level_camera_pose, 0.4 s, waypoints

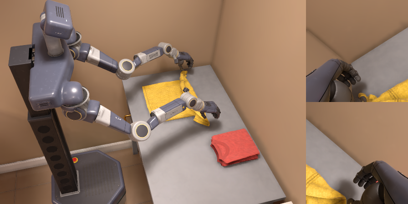R 313 1276 1102, 17 98 6, 93 -18 33, 35, tips 15 22 124, 21 72 125, 4 72 125, -12 72 122, -27 75 110. L 216 1278 1503, 17 98 6, -92 18 -36, 34, tips 14 -23 124, 21 -72 125, 4 -72 125, -13 -72 122, -28 -74 109. Base. Camera 2180, 0 73 68, 100 0 0
R578819526517598506593482533035t500500500i500500500m500500500r500500500l500500500 L554820626517598506408518464034t500500500i500500500m500500500r500500500l500500500 B500500500

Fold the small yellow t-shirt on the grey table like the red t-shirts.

R562794529498600496577505564035 L543795610496600501400496503035
